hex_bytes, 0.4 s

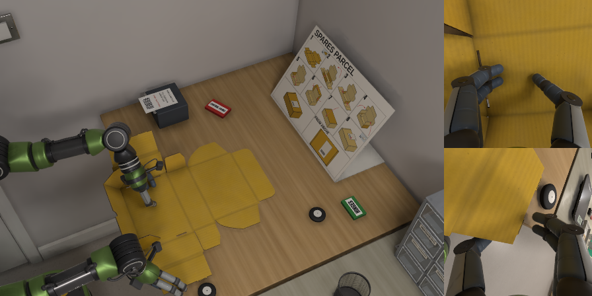R -133 1357 595, 63 77 -12, 68 -62 -40, 48, tips 0 -33 146, 12 32 147, -12 31 147. L -216 1340 897, 26 96 11, 24 4 -97, 47, tips 0 32 145, 12 -32 147, -12 -32 146. Base. Camera 2121, 0 78 63, 100 0 0

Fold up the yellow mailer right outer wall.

8188437A88008008009E48008008008008008008008008008008008008008008009718008117FB800800800800800800800800800
